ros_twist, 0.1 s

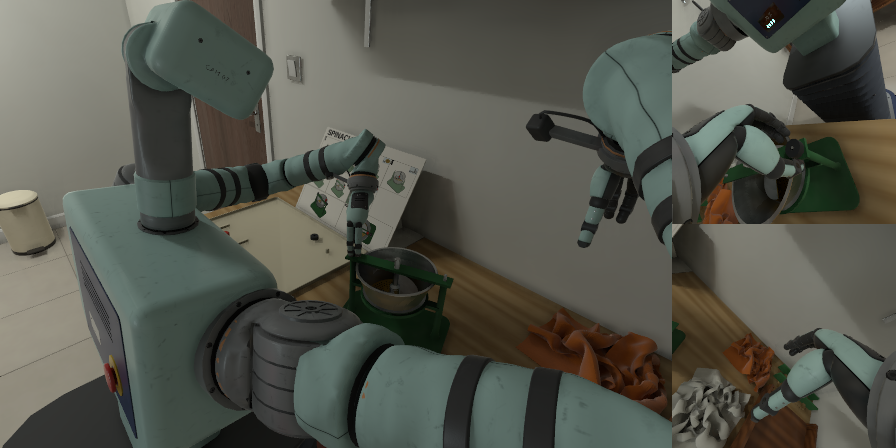R 442 -347 396, 0 0 -100, 100 0 0, 81, tips 13 -10 103, 18 89 104, 3 89 105. L 415 53 183, -1 0 -100, 71 70 0, 37, tips 12 -15 104, 18 -65 105, 3 -64 105. Base. Camera -69 -441 629, 57 65 -50, 75 -66 0

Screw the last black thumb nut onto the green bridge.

right_twist: {linear: {x: 0.000, y: 0.000, z: 0.000}, angular: {x: 0.00, y: 0.00, z: 0.00}}
right_gripper: {position: 0.081}
right_thumb: {thumb_x: 0.000, thumb_y: 0.000, thumb_z: 0.000}
right_index: {index_x: 0.000, index_y: 0.000, index_z: 0.000}
right_middle: {middle_x: 0.000, middle_y: 0.000, middle_z: 0.000}
left_twist: {linear: {x: 0.092, y: 0.105, z: 0.026}, angular: {x: 0.01, y: 0.00, z: 0.59}}
left_gripper: {position: 0.037}
left_thumb: {thumb_x: 0.000, thumb_y: 0.000, thumb_z: 0.000}
left_index: {index_x: 0.000, index_y: 0.000, index_z: 0.000}
left_middle: {middle_x: 0.000, middle_y: 0.000, middle_z: 0.000}
cmd_vel: {linear: {x: 0.000, y: 0.000}, angular: {z: 0.00}}
